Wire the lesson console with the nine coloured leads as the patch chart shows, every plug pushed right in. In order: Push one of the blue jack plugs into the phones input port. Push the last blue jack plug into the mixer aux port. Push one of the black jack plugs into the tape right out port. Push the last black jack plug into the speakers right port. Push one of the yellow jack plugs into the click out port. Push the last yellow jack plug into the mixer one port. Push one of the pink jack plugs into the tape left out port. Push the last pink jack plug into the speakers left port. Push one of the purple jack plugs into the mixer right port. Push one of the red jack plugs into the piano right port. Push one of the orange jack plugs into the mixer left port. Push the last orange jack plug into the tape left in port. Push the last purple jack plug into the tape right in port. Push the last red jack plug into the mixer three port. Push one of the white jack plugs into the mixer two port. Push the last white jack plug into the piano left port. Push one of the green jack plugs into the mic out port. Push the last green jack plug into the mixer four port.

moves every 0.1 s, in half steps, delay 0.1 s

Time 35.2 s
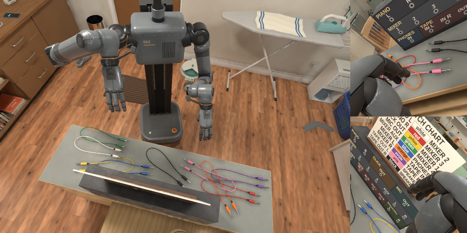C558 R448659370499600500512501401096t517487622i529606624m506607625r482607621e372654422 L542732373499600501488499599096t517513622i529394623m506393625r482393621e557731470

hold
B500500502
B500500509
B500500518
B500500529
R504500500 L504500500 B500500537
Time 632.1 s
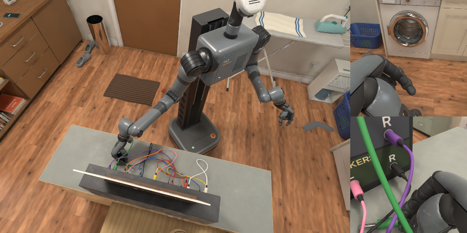C558 R436767335535581453410516459000t516537624i524552625m506544567r487542560e504731432 L678751396498583444403485481012t517473623i525434625m506456575r487460567e638729505

R467498522500490500500t501507498i499494498
R462498523500488500500
R460500525500486500500
R460500525500486500500m500499501
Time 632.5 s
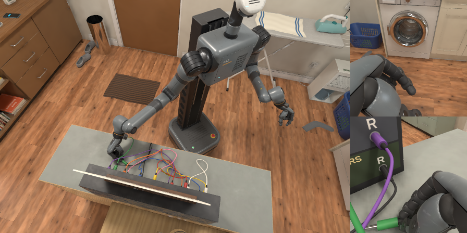C558 R430767338538581456413516454000t516538624i524552625m506545567r487542560e499729434 L678751396498583444403485481012t517473623i525434625m506456575r487460567e638729505

R462500523498488499500
R468500520498490499500
R480500513500492500500
R488498507
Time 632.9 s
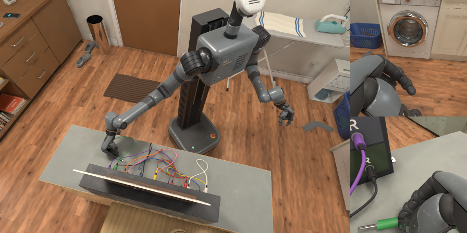C558 R422767344543581459418515445000t516538624i524552625m506544568r487542560e490725436 L677751396498583444403485481012t517473623i525434625m506456575r487460567e638729505

hold
hold
hold
R500502500
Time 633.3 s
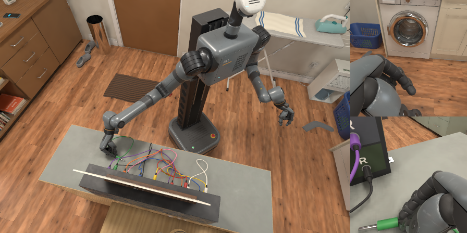C558 R421767344543581460418515444000t515538623i524552625m506544568r487542560e490724436 L678751396498583444403485481012t517473623i525434625m506456575r487460567e638729505

R500504500
Rt501500500i500501500m500500502r500499502
Rt501495501i501507501m500500505r500499504
Rt501491501i501511501m500500506r500499505
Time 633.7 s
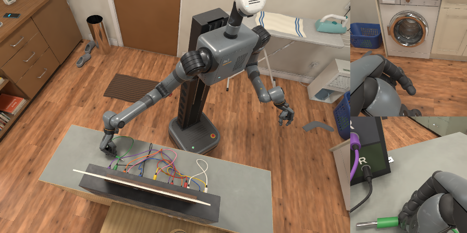C558 R421767344543581460418515444000t516540623i524550624m506544569r487541561e490724436 L678751396498583444403485481012t517473623i525434625m506456575r487460567e638729505

Ri501511500m500500505r500499505
Ri501508500
R500500500i500503500
hold
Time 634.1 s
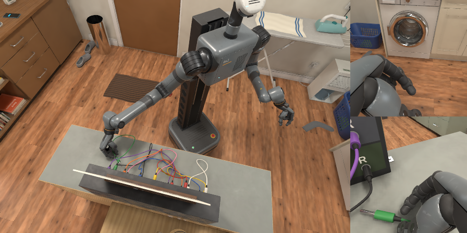C558 R421767344543581460418516444004t517532624i525562625m506544575r487540567e490725436 L677751396498583444403485481012t517473623i525434625m506456575r487460567e638729505

R500498500t500497500i500502500
R500492500t500495500i500504500
R500486500502498501500
R500476500503494502500i500502500
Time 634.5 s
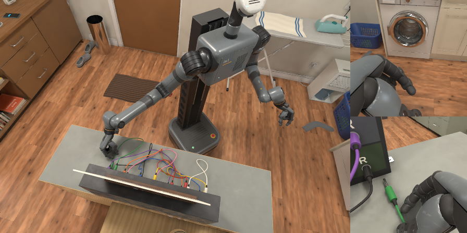C558 R421767344543581460418516444009t517528624i525565625m506544575r487540567e489724436 L677751396498583444403485481012t517473623i525434625m506456575r487460567e638729505

R498470499506488506500
R497470501506484509500
R500476500506484509500
R501486498506490506500
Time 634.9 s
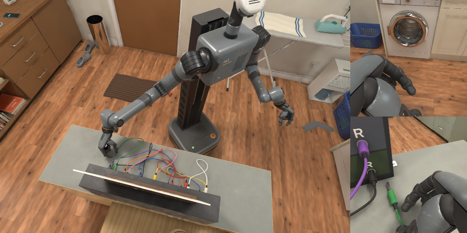C558 R421761344542584467423514438011t517527624i525566625m506544575r487540567e486722437 L677751396498583444403485481012t517473623i525434625m506456575r487460567e638729505

R500496500
hold
hold
R500500500498506499500t500501500i500499500
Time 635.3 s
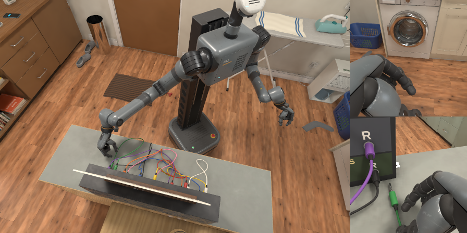C558 R421760344541586470425514436011t517527624i525566625m506544575r487540567e485721437 L677751396498583444403485481012t517473623i525434625m506456575r487460567e638729505

R501500498498516499500
R502500494500526500500
R503498492499534502500
R503498492497536501500
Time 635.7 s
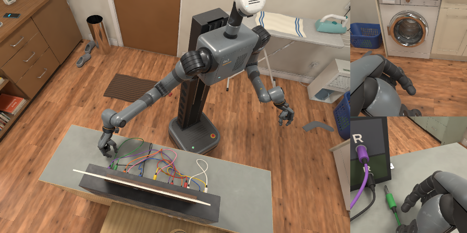C558 R421760343536585462415514450010t517528624i525565625m506544575r487540567e490725436 L677751396498583444403485481012t517473623i525434625m506456575r487460567e638729505

R503500492497536501500
R503500492499538502500
R504502493500538500500
R503500492498538499500
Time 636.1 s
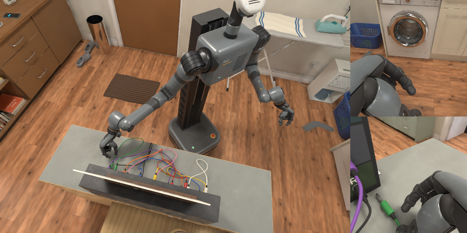C558 R421760341524585453404513475010t517528624i525565625m506544575r487540567e499729433 L677751396498583444403485481012t517473623i525434625m506456575r487460567e638729505

R503500492497538501500
R504500491499536502500
R504500491499536502500
R504500491500538500500
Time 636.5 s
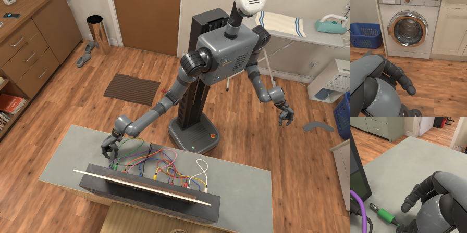C558 R421759339511584447401514502010t517528624i525565625m506544575r487540567e506732426 L677751396498583444403485481012t517473623i525434625m506456575r487460567e638729505

R505500492500538500500
R504500491499536502500
R504500491499534502500
R503500492500528500500
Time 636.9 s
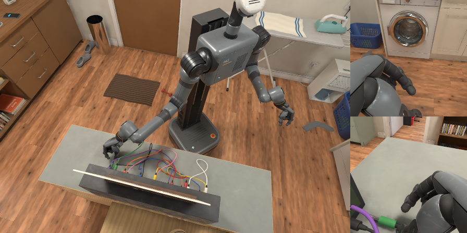C558 R421759337496584445405514528010t517528624i525565625m506544575r487540567e513733417 L677751396498583444403485481012t517473623i525434625m506456575r487460567e638729505

R503500495500520500500
R501500498500512500500
R500502500500504500500
hold
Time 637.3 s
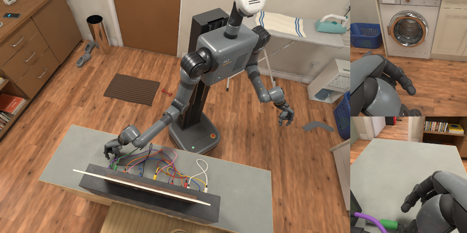C558 R421759337491584446408514538010t517528624i525565625m506544575r487540567e514733414 L677751396498583444403485481012t517473623i525434625m506456575r487460567e638729505

hold
R499504497t500502500i500498500
R498510492t500505499i500497499m500500499r500500499
R498518484500502500500t500501500i500499500m500501500r500501500
R499524480r500500501
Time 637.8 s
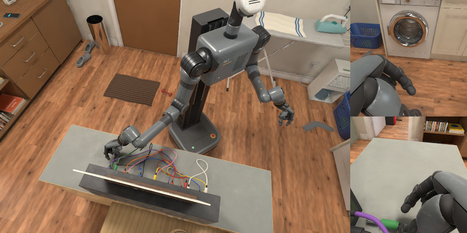C558 R421761335491584446408514537006t517531623i525563624m506544575r487540566e514733413 L677751396498583444403485481012t517473623i525434625m506456575r487460567e638729505

R499524483m500500501r500500501
R499520487
R498516492
R500514493
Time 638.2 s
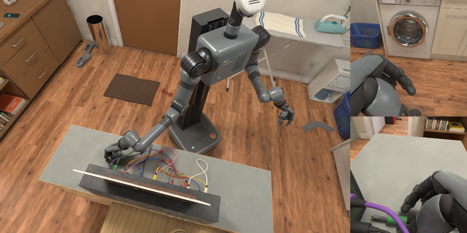C558 R421766332491584446409514538008t517530624i525563625m506544575r487540567e514733411 L677751396498583444403485481012t517473623i525434625m506456575r487460567e638729505

R499512494
R500508496
hold
R500504500
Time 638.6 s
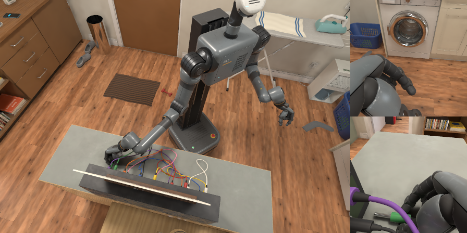C558 R421767331490584446409514538007t517530624i525563625m506544575r487540567e513733410 L678751396498583444403485481012t517473623i525434625m506456575r487460567e638729505

Rt500503500i500498500
Rt500506500i500496500
hold
Rt500507499i500495500
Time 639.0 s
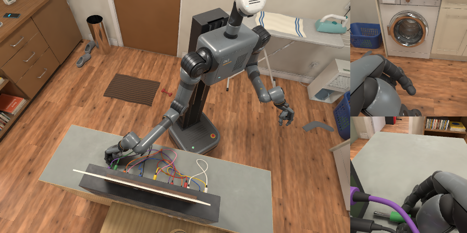C558 R421767331490583446409514538005t517531624i525561625m506544575r487540567e513733410 L678751396498583444403485481012t517473623i525434625m506456575r487460567e638729505

Rt500507499i500497500
Rt500505498i500498499m500500499r500500499
Rt500508497i500494497m500500497r500500498
Rt500512496i499490496r500500497
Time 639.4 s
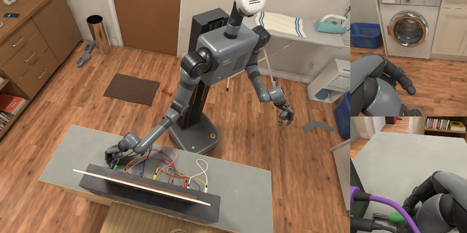C558 R421767331491583446409514538002t518533624i525560625m506544575r487540567e513733410 L678751396498583444403485481012t517473623i525434625m506456575r487460567e638729505

Rm500500497r500500497
Rm500500497r500500497
Rm500500497r500500497
Rm500500497r500500497
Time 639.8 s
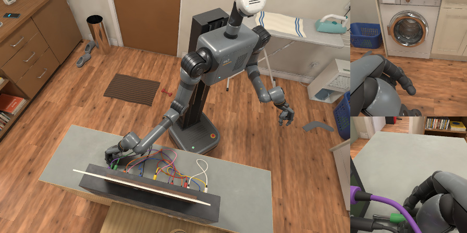C558 R421767331491583446409515538001t517534624i525559624m506544571r487540563e513733410 L678751396498583444403485481012t517473623i525434625m506456575r487460567e638729505

Rm500500497r500500497
R499504502t501513496i499490496m500500497r500500497
Rt501515496i499488496m500500497
R499502502t502515495m500500497r500501498
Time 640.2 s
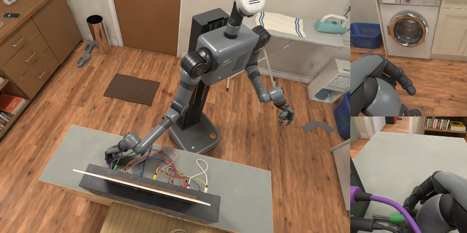C558 R421767331491583446409515538001t517534623i525558624m506544567r487540559e513733410 L678751396498583444403485481012t517473623i525434625m506456575r487460567e638729505

Ri499488495m500500497
Ri499487495m500501498
R499502502r500501499
R499500502
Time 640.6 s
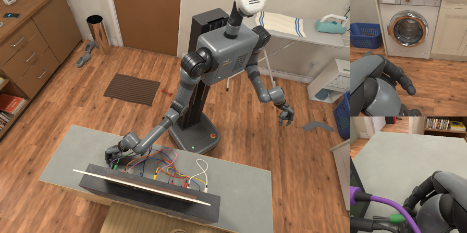C558 R421767331491583446409515538000t516535623i525558624m506544564r487541558e513733410 L678751396498583444403485481012t517473623i525434625m506456575r487460567e638729505

R500498504
R500494507502498501500t503512497i499489496r500501499
R500486512500496500500t503507498i499493497
R499478516500494500500t503506499i499495498
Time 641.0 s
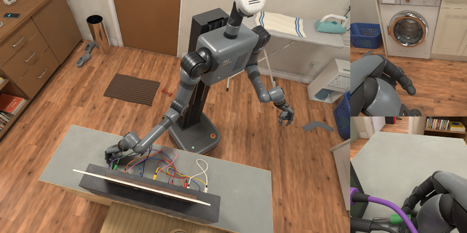C558 R421767332491584446408514537000t516535623i525558624m506545564r486543556e514733411 L677751396498583444403485481012t517473623i525434625m506456575r487460567e639729505

R500472526500492500500m500500501r500500501
R501470536500488500500
R499468542501486498500e493504543
R500468545501484498500
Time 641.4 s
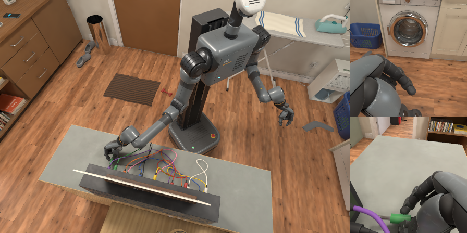C558 R421761338495584446406514531001t516534624i525559624m506545564r486543557e513734418 L677751396498583444403485481012t517473623i525434625m506456575r487460567e639729505

R502466544498482499500
R502464544498480499500
R507460540500480500500
R511456535500478500500
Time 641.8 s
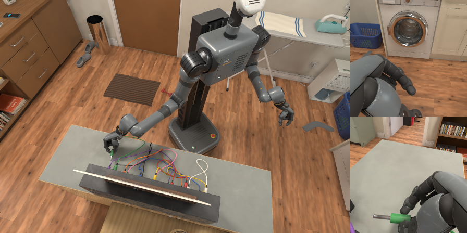C558 R421754346501584445403514519001t516534624i525559624m506545564r486543557e512734426 L677751396498583444403485481012t517473623i525434625m506456575r487460567e639729505

R514454533501476498500
R517452530501476498500t503507498i500493498
R514458523498480499500t503509497i499492497
R511470516498486499500t502507498i499493498
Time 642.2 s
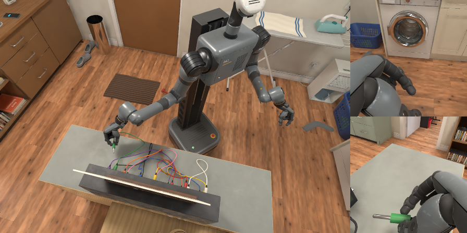C558 R425744354511584447401514501001t517534624i525559624m506545564r486543557e510732436 L677751396498583444403485481012t517473623i525434625m506456575r487460567e639729505

R506484509501492498500i500494498
hold
hold
R500500500
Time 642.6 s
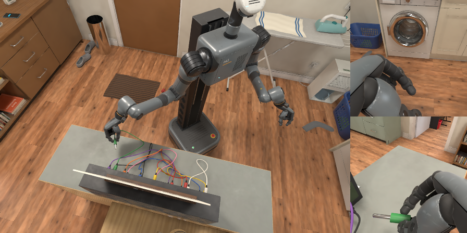C558 R426741356515584447401515496001t517534624i525559625m506545564r486543557e509732437 L677751396498583444403485481012t517473623i525434625m506456575r487460567e639729505

hold
R505496503
R512490503
R522484502
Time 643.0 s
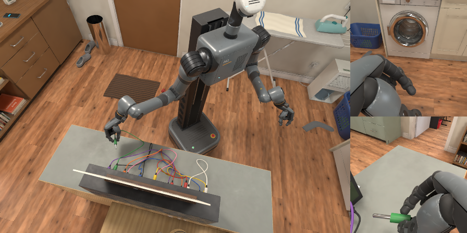C558 R427740357515584447401515496001t517534624i525559625m506545564r486543557e509732437 L677751396498583444403485481012t517473623i525434625m506456575r487460567e639729505

R532480502e512500515
R545478500500502500500e510494533
R552480497500504500500e505490544
R556486494500506500500e504488545
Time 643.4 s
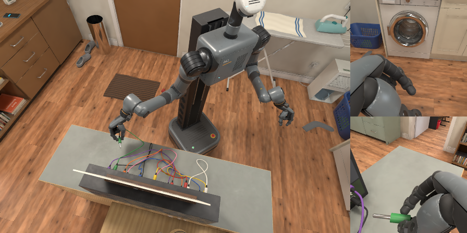C558 R436735357513584447401514498001t517534624i525559625m506545564r486543557e511731443 L677751396498583444403485481012t517473623i525434625m506456575r487460567e639729505

R560490488500506500500t502508498i499492497e502488542
R562492485500508500500t502506498i499493498e498488537
R563492483500508500500i499494498e493488533
R563494483500508500500e489488528
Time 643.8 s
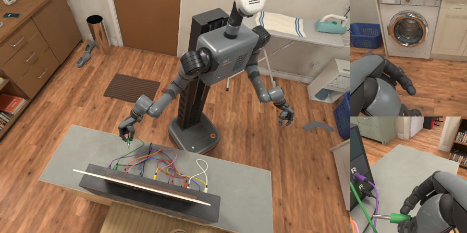C558 R450734354510584447401514503001t517534624i525559624m506545564r486543557e511728451 L677751396498583444403485481012t517473623i525434625m506456575r487460567e638729505

R561496482500510500500t502507498i499493498e483488520
R556500479500510500500i499494498e475488513
R555506474501512498500e467490503
R553512472501512498500r500499501e462492492
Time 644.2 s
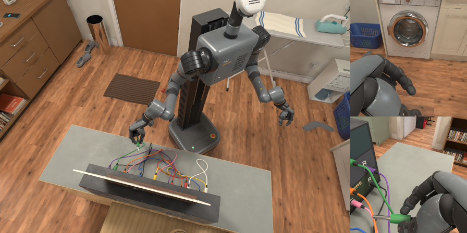C558 R462734350506584447402514512001t517534623i525559625m506545564r486543557e506726454 L678751396498583444403485481012t517473623i525434625m506456575r487460567e639729505

R551512469500512500500e460494484
R551512469500514500500e457496475
R551514469500514500500e456496465
R551514469501514498500e458496459
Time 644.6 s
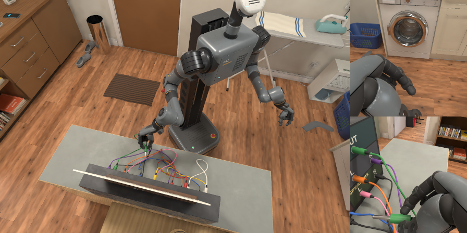C558 R473737344500585447403513522001t517534623i525559625m506545564r487542558e498725449 L677751396498583444403485481012t517473623i525434625m506456575r487460567e639729505

R549512468501512498500e476504452
R541512474501510498500t503507498i500493497e498512456
R532510480500508500500i500494498
R519504489500504500500
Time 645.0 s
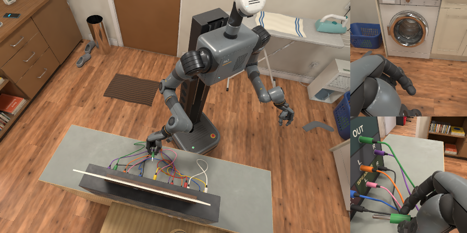C558 R482739338496585447406514530001t517534623i525559624m506545564r487542558e496727440 L677751396498583444403485481012t517473623i525434625m506456575r487460567e638729505

hold
hold
hold
hold
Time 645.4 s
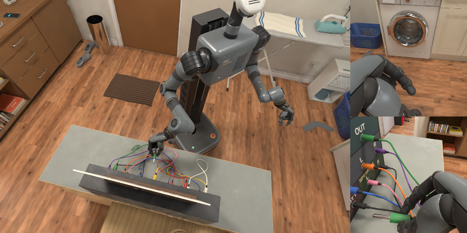C558 R483739338496585448406514530001t518534623i525559625m506545564r487542558e496727439 L677751396498583444403485481012t517473623i525434625m506456575r487460567e639729505

R499502490500502500500t501506499
R501506477500506500500
R500510462500508500500
R500512455500510500500
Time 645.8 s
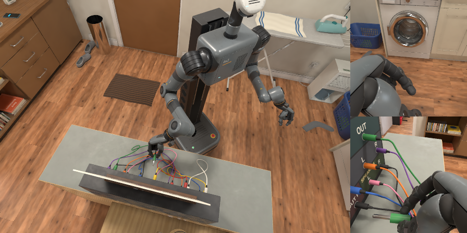C558 R483740333494585448407514534001t517534624i525559624m506545564r487542558e497729433 L677751396498583444403485481012t517473623i525434625m506456575r487460567e639729505

R501512451500510500500
R503512452500510500500e505504444
R512510455500508500500
R524508463
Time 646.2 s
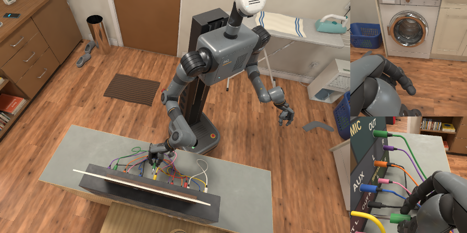C558 R484743323490585449410514540001t517534624i525559624m506545564r487542558e499730421 L677751396498583444403485481012t517473623i525434625m506456575r487460567e639729505

R529504473503502499500
R526502481
R515500491t500507498
hold
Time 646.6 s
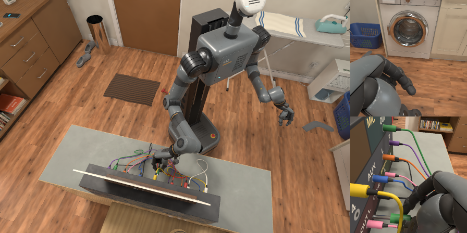C558 R489743318490586450410513541001t517534624i525559624m506545564r487542558e502731416 L678751396498583444403485481012t517473623i525434625m506456575r487460567e638729505

hold
hold
hold
R500500496500502504500
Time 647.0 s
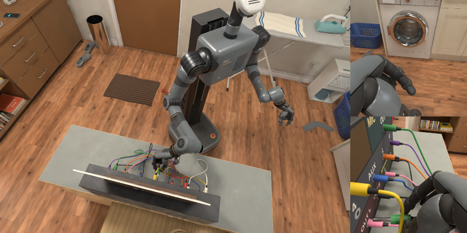C558 R489743319490586450410513541001t515535623i525559624m506545564r487542558e502731416 L677751396498583444403485481012t517473623i525434625m506456575r487460567e638729505

R500500493499504509500
R500500488499508513500e514502483
R501500484498512518500e527506477
R501502487499512516500e530506479
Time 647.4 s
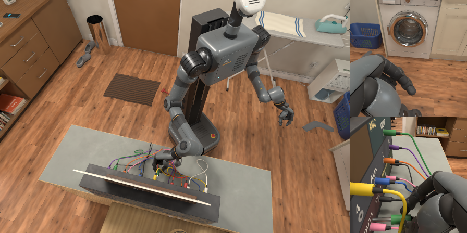C558 R488743316479584450412506547001t515535623i525559624m506545564r487542558e505731412 L677751396498583444403485481012t517473623i525434625m506456575r487460567e639729505

R501500491500508512500e521504485
Re512502493
R498500499
hold
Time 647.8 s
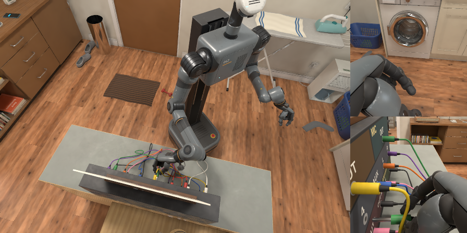C558 R488743315473582450413501550001t515535623i525559624m506545564r487542558e508732411 L677751396498583444403485481012t517473623i525434625m506456575r487460567e639729505

hold
R501500498501500506500
R502500497503502514500e513502494
R503500495505504518500e525504490
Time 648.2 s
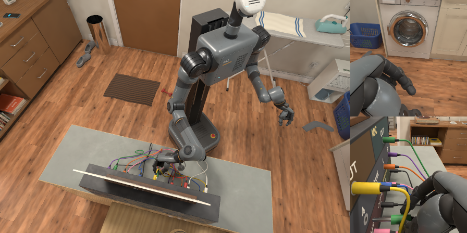C558 R488743315469582451414497550001t515535623i525559624m506545564r487542558e509732410 L677751396498583444403485481012t517473623i525434625m506456575r487460567e639729505

R503502492505502518500e528504490
R500502488501502513500e523502491
R499502487e516500489
R498500489e508500491
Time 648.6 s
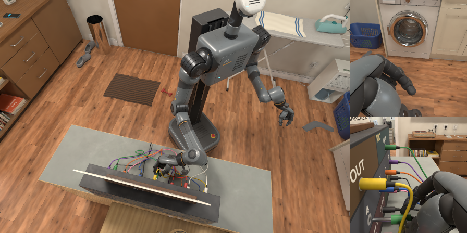C558 R488743312461579453415488552001t515535623i525559624m506545564r487542558e514732408 L678751396498583444403485481012t517473623i525434625m506456575r487460567e639729505

R498500492e504500493
hold
hold
hold
